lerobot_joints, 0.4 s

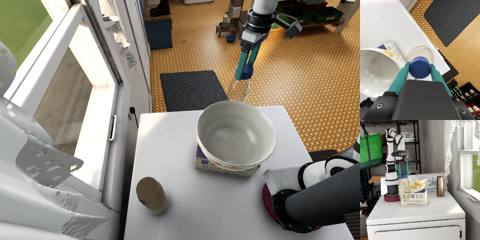R joints -16 11 99 -24 83 -48, 348 98 1184, 0 0 -100, 63 -77 0, 51. Camera -75 341 1539, 60 -3 -80, -12 -99 -5
{"j1.pos": -15.7, "j2.pos": 11.2, "j3.pos": 98.6, "j4.pos": -23.9, "j5.pos": 83.2, "j6.pos": -47.5, "grip.pos": 64}

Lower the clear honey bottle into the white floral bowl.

{"j1.pos": -15.8, "j2.pos": 11.3, "j3.pos": 92.9, "j4.pos": -26.6, "j5.pos": 90.1, "j6.pos": -50.0, "grip.pos": 61}
